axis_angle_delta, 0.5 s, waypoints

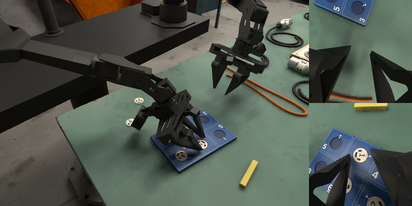R 600 -11 22, 57 30 -76, 48 -88 1, 38. L 541 163 55, -3 -36 -93, -100 7 0, 38. Camera 786 -318 444, -56 51 -66, 68 73 -2

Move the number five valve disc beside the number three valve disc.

right position: -0.3 -0.6 0.6; rotation: 0.35 0.45 -0.82 6.3
left position: -0.1 0.0 0.0; rotation: 0.84 0.38 -0.40 0.2; gripper: 3.7
